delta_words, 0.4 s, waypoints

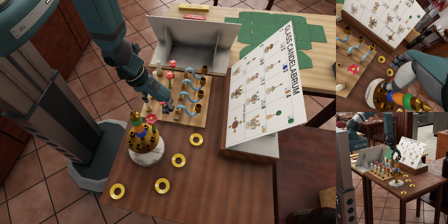R -65 555 367, -17 98 9, 92 19 -35, 53, tips 15 12 124, 21 81 125, 4 81 125. Base. Camera 799, -4 86 52, 100 5 0

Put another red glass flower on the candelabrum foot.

R right 15 down 20 away 23 tipaway 13 cw 25 tipleft 14 open 1t500500500i500500500m500500500 B499500499
